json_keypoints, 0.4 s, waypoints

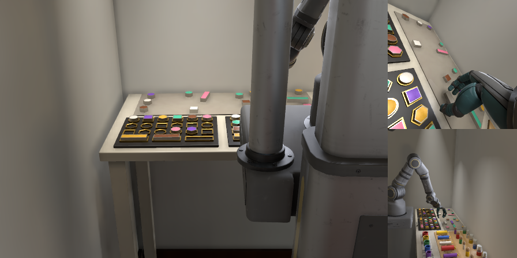R 404 113 57, 0 0 -100, 92 39 0, 32, tips 12 17 105, 18 62 105, 3 62 105. Base. Camera -618 224 430, 91 7 -42, 7 -100 -2
{"arm": {"points": [403.4, 112.5, 176.6, 379.7, 102.7, 56.5, 427.7, 122.8, 56.7], "thumb": [12.3, 17.4, 104.7], "index": [17.9, 61.8, 105.2], "middle": [3.0, 62.1, 105.0]}, "base": [0.0, 0.0, 0.000]}

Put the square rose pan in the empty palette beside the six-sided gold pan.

{"arm": {"points": [444.4, -10.0, 169.9, 419.1, -16.8, 50.0, 469.4, -4.1, 49.8], "thumb": [12.5, 17.2, 104.8], "index": [17.9, 61.9, 105.2], "middle": [3.1, 62.2, 105.0]}, "base": [-0.1, 0.1, 0.000]}
